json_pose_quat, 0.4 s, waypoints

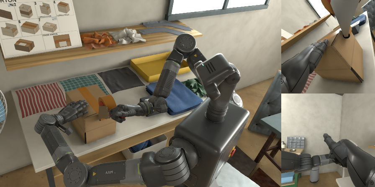R 301 197 1131, -4 86 -51, 61 43 66, 0, tips 67 94 80, 22 41 72, 5 38 69, -11 38 70, -29 52 82. L 596 165 935, 11 -45 -89, -23 86 -46, 31, tips 56 -104 74, 27 -145 96, 4 -156 98, -18 -146 96, -40 -123 85. Base. Camera -155 684 1805, 47 -65 -60, -76 -64 10
{"right": {"position": [0.301, 0.197, 1.131], "rotation": [0.178, -0.271, -0.826, -0.461], "gripper": 0.000, "thumb": [0.067, 0.094, 0.080], "index": [0.022, 0.041, 0.072], "middle": [0.005, 0.038, 0.069], "ring": [-0.011, 0.038, 0.070], "little": [-0.029, 0.052, 0.082]}, "left": {"position": [0.596, 0.165, 0.935], "rotation": [0.028, -0.125, 0.963, -0.235], "gripper": 0.031, "thumb": [0.056, -0.104, 0.074], "index": [0.027, -0.145, 0.096], "middle": [0.004, -0.156, 0.098], "ring": [-0.018, -0.146, 0.096], "little": [-0.040, -0.123, 0.085]}, "base": [0.000, 0.000, 0.000]}

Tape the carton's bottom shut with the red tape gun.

{"right": {"position": [0.301, 0.196, 1.130], "rotation": [0.167, -0.266, -0.832, -0.458], "thumb": [0.065, 0.096, 0.080], "index": [0.022, 0.041, 0.069], "middle": [0.005, 0.041, 0.064], "ring": [-0.012, 0.040, 0.066], "little": [-0.029, 0.052, 0.081]}, "left": {"rotation": [0.029, -0.124, 0.963, -0.235], "gripper": 0.030, "thumb": [0.055, -0.104, 0.075], "index": [0.027, -0.145, 0.095], "middle": [0.004, -0.153, 0.102], "ring": [-0.018, -0.148, 0.095], "little": [-0.040, -0.123, 0.086]}}
